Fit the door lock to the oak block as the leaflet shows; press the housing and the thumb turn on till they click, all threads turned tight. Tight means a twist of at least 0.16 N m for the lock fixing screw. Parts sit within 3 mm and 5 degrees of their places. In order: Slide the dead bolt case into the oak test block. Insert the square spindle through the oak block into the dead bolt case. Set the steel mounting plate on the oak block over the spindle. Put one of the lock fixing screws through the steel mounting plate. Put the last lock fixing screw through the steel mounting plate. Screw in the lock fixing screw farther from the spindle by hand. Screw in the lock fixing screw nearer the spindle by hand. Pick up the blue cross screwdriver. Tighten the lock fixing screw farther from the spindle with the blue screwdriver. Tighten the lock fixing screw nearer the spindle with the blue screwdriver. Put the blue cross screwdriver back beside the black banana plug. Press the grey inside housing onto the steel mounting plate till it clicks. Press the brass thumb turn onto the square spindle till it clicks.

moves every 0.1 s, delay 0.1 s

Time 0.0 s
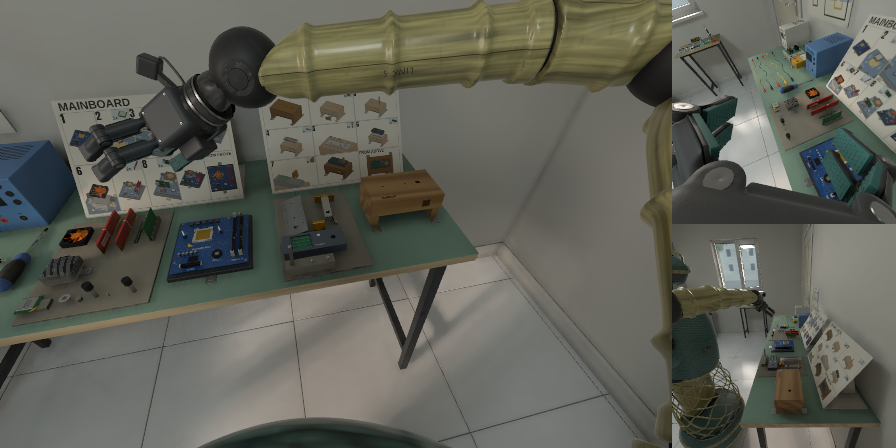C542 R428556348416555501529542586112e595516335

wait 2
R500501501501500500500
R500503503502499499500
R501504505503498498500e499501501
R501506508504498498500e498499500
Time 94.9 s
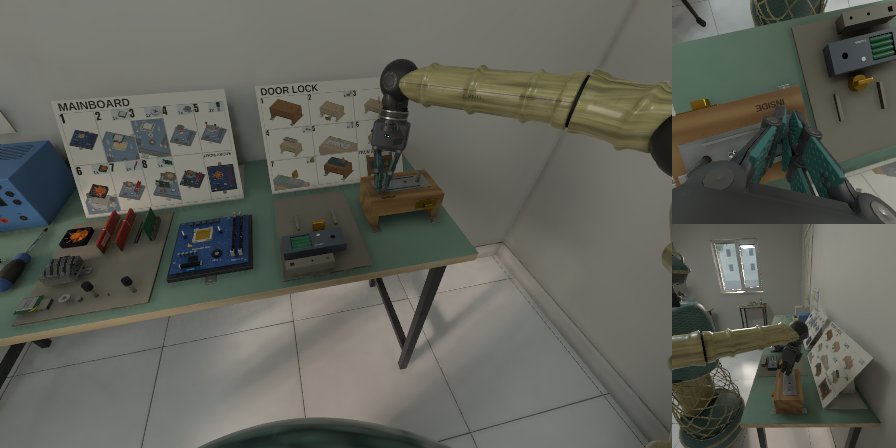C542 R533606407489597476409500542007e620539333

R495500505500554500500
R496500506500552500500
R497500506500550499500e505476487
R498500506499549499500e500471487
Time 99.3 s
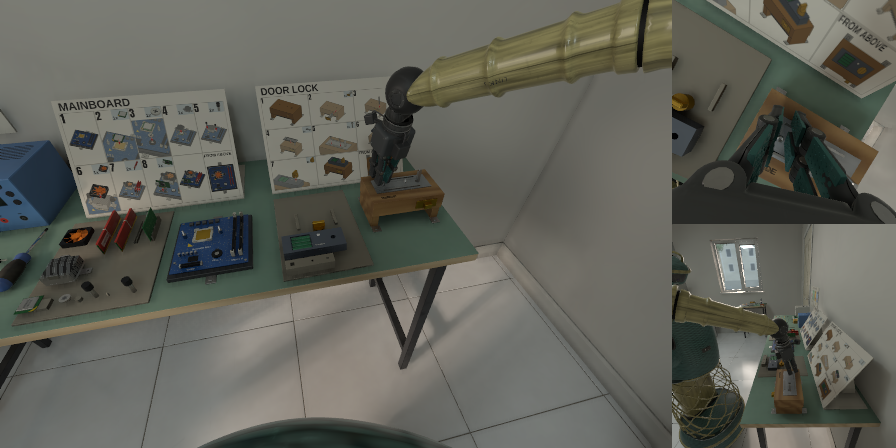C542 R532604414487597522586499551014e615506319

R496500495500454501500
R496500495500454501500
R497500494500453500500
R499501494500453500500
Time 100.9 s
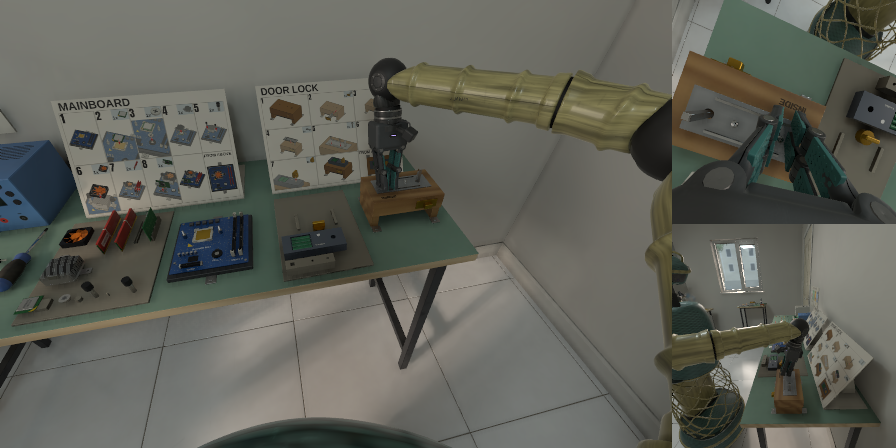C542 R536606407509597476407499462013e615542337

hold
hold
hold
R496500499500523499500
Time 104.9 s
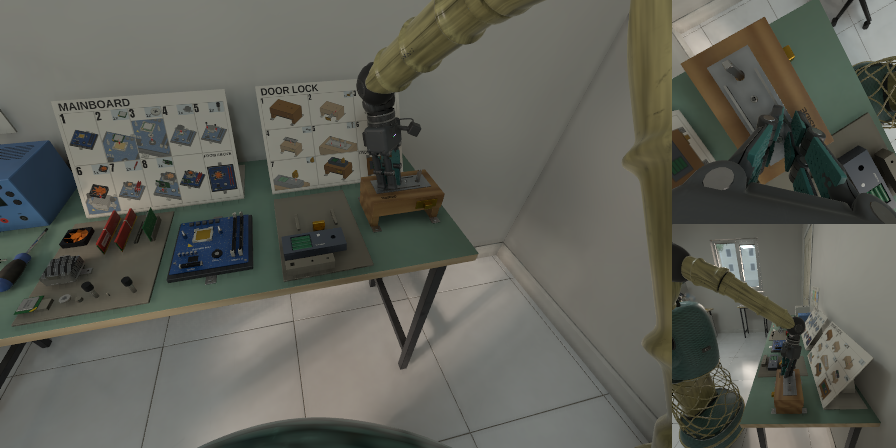C542 R537605409521597485444500417013e560487321

R502497506500448500500e519494493
R501496507500440500500e525494492
R499498508500440500500e533497493
R497500507500440501500e540501495
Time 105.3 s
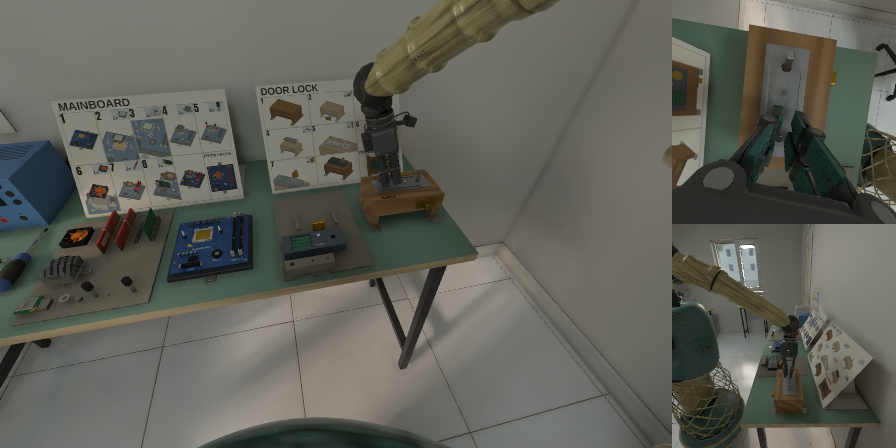C542 R538604412526596503515499401013e567485319

R496501506500441501500
R495500505500442501500
R494499504500444501500
R493500503501446501500
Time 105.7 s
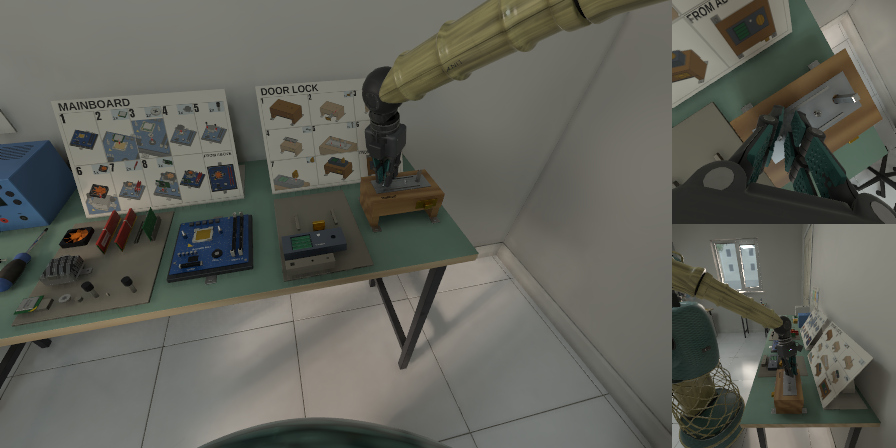C542 R536604414514597522586499449013e586488317

R493501501501449501500e549525501
R494500500500451501500e546529502
R494500499500453501500
R494500498500454501500
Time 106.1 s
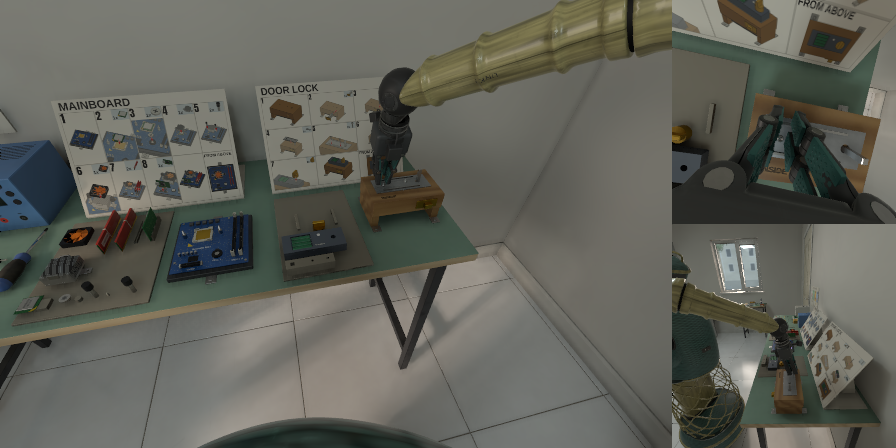C542 R533604415495597526598499521013e606498318

R495501497500455501500
R495500496500454501500
R496500495499454500500
R497500495500454500500
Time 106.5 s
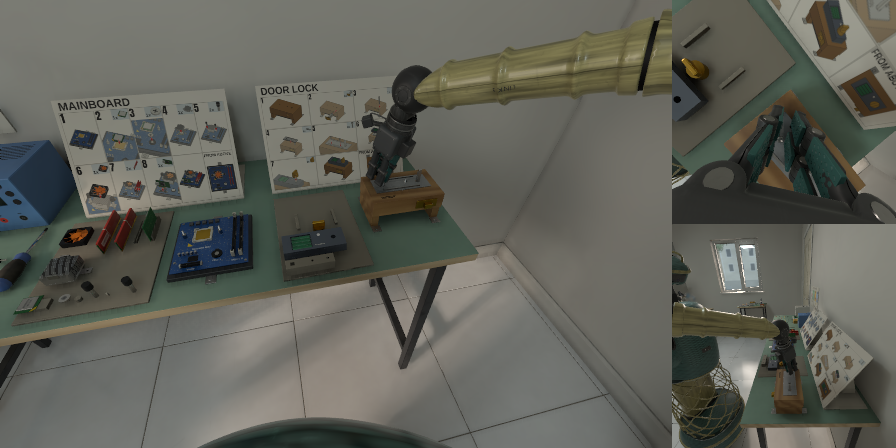C542 R531604413480597517562499578013e621513320

R497501494500453501500
R499501494500453501500
R499501494500453500500
R500500494500451500500e494520513
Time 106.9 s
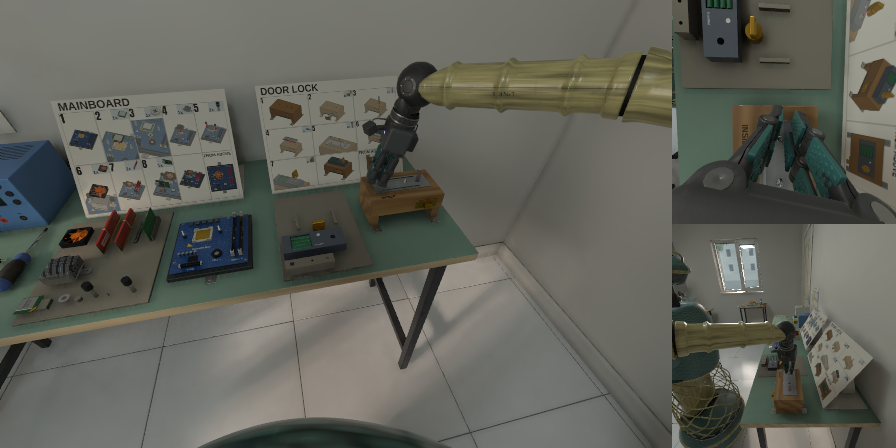C542 R530604411474597500498499600013e627528324

R501500494499449500500
R503500495500448500500
R504501495500447500500
R505500495500446500500
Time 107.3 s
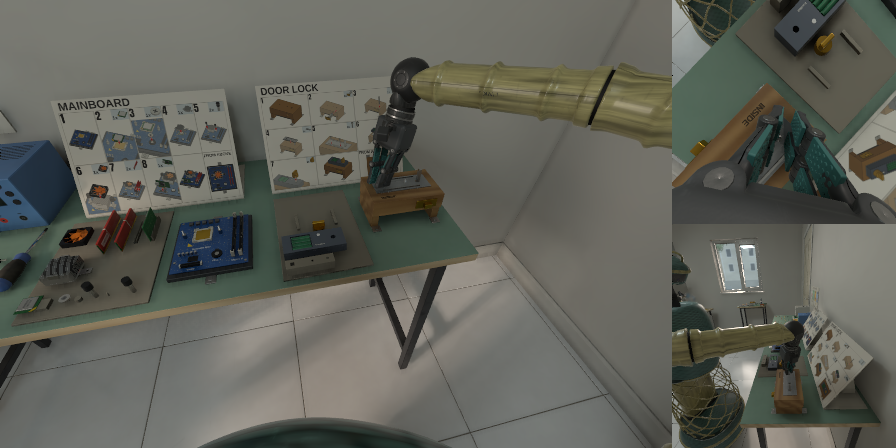C542 R532605408481597482430499571013e624536330

R505500497500445499500
R506502499500445499500
R507503500500446499500
R507504501500446500486
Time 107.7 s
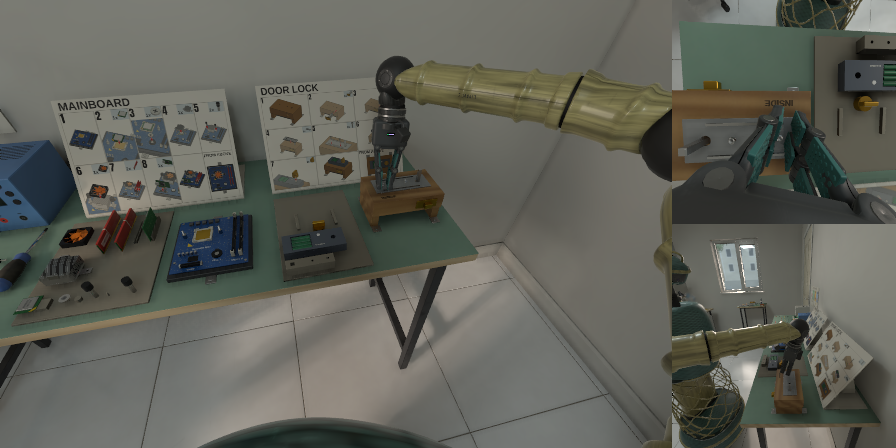C542 R535605407500597474400499498013e618541335

R505503501500459500500
R502502500500481499500
R500502500500495499500
hold
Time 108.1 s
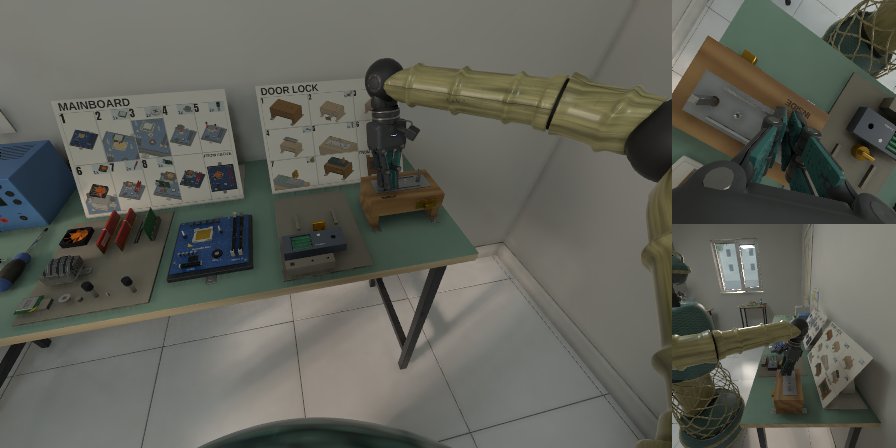C542 R536606408511597477412499453006e615542337

hold
hold
R497503499500523499500
R494503498500546499500
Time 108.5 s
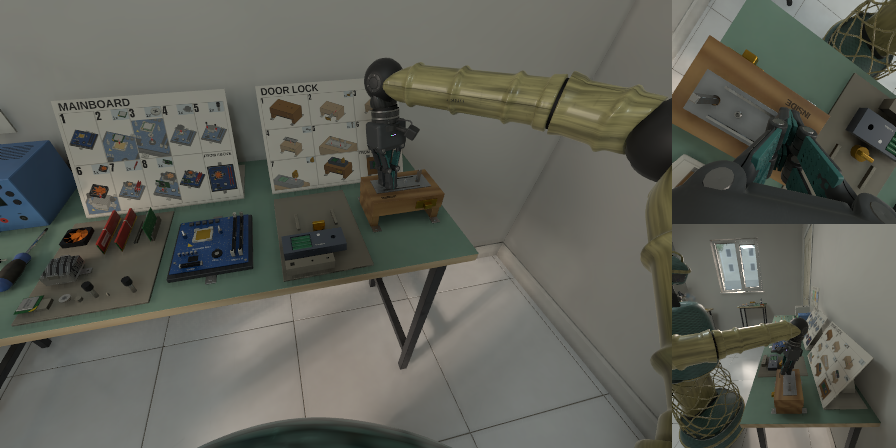C542 R536605408511597477410499456000e615542337

R493503499500555500500
R494502500500556500500
R494502501499556500500
R493502502499556500500
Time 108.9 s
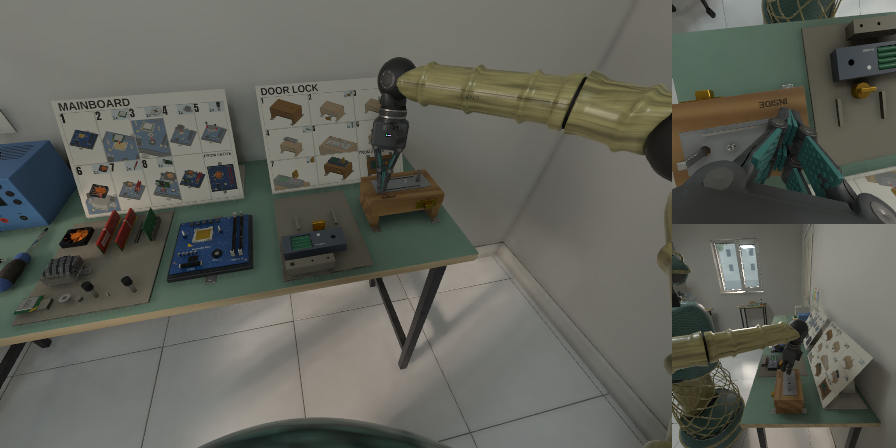C542 R533605408491597476405499532000e619541335

R494502503499552500500e513487488
R497502502499533500500
hold
hold
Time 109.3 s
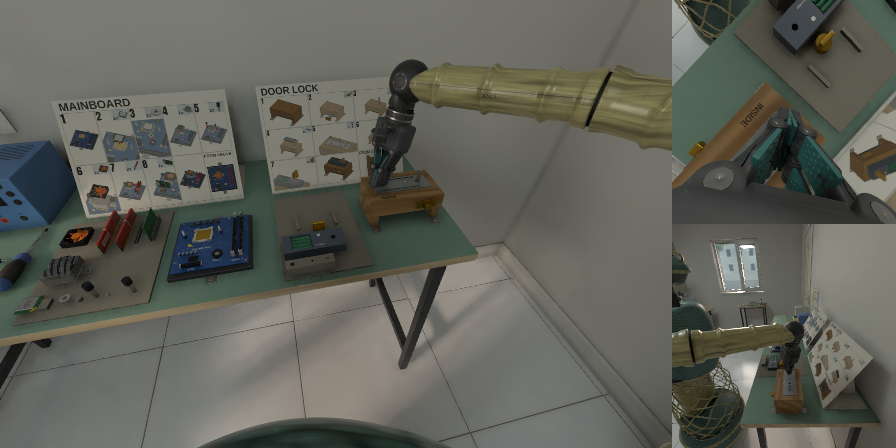C542 R531605409480597485439500579000e624537330

R500500500500500500500
hold
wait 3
R499500500500500500508
hold
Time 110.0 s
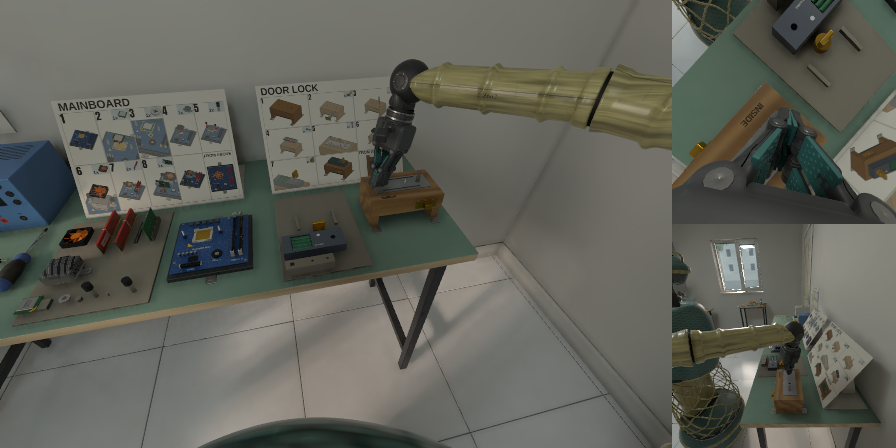C542 R531605409480597485439500579000e624537330

hold
hold
R500500500500499500500
R502499498500485500500
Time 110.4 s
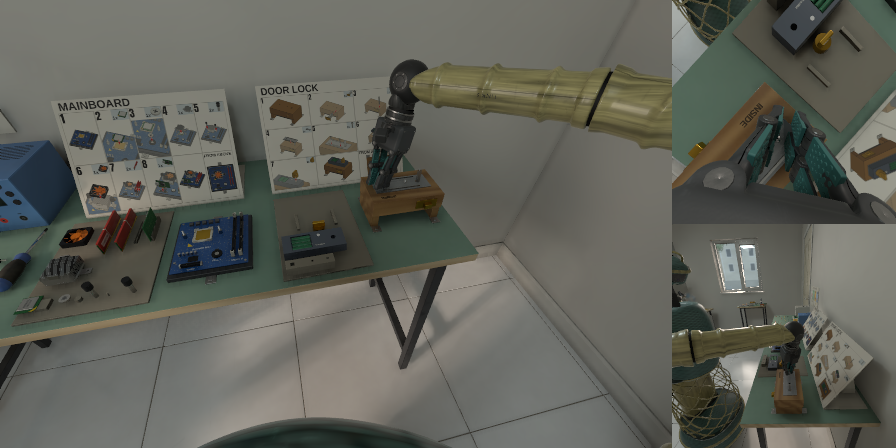C542 R531606409480597484439500579014e624537330

R503498496500466500500
R504498497500456500500
R505499497499453500500
R506500498500453500500
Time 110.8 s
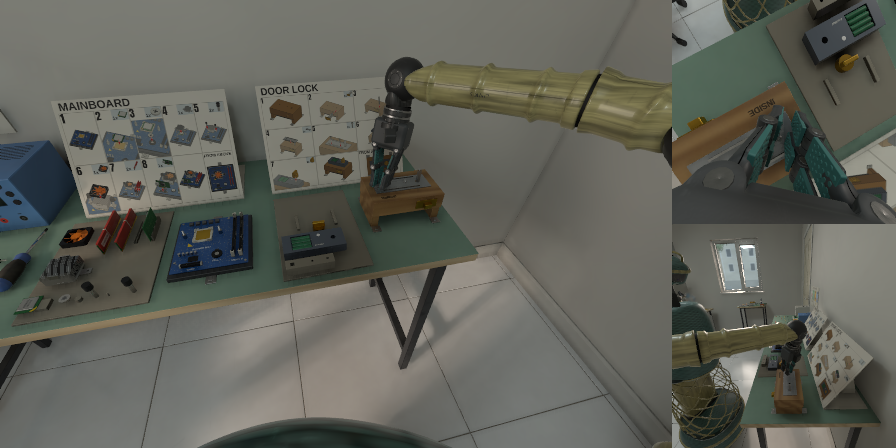C542 R532605408487597478412500548014e621540333

R506501499500453499500
R505503500500452499500
R505504501500454500486
R504504501500469500500
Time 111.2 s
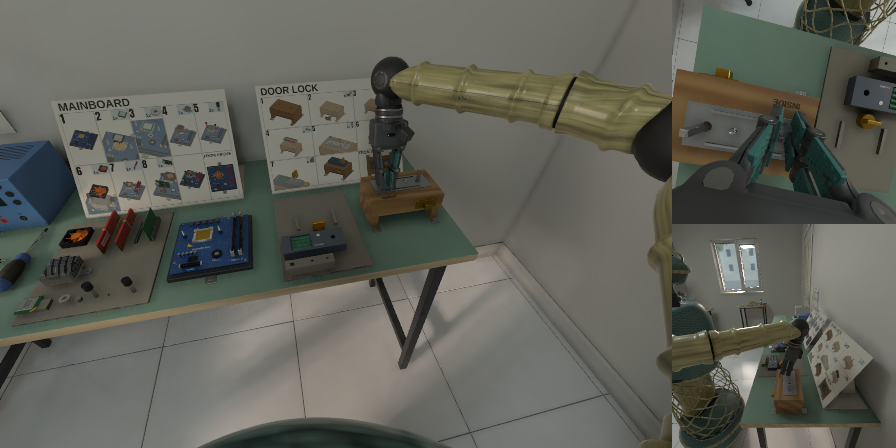C542 R535605407505597475402500479014e616542336

R502501500500488499500
R500501500
R500501500500500500500
hold
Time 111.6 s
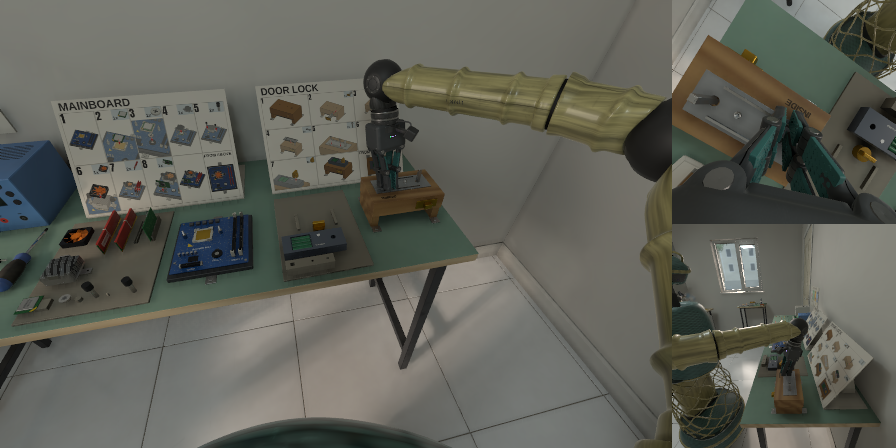C542 R536606408512597477412500453007e615542337

hold
R497501499500523500500
R494501498500546500500
R492500499500555500500
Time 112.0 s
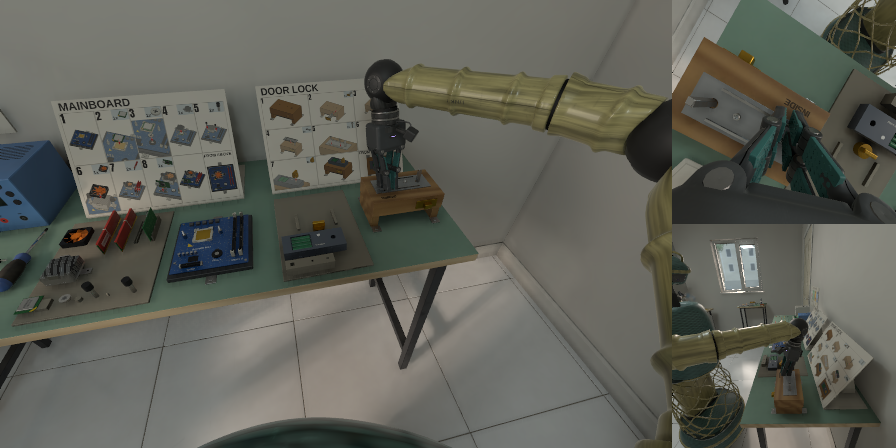C542 R536606407509597476406500465007e615542337

R492500500499556499500
R492500502499556500500
R493500503500555500500
R493500504500553500500
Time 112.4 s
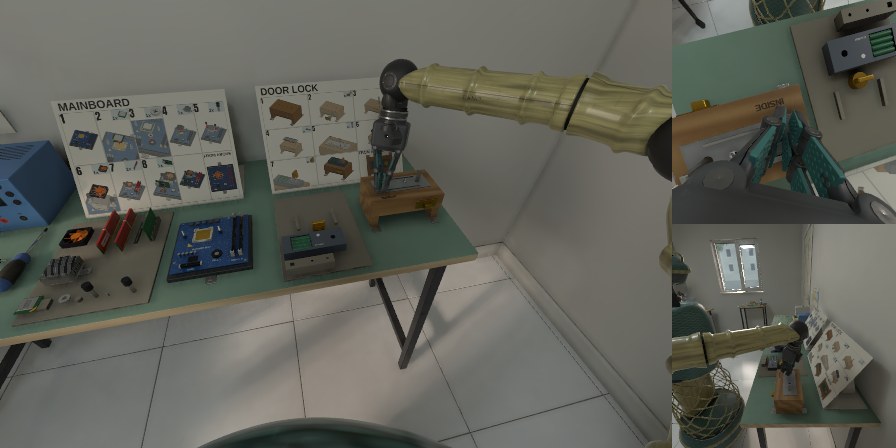C542 R533606408489597477410500544007e621541334

R494500505499552500500
R495500506499551500500e509480487
R496500506500549500500
R497500506500549499500
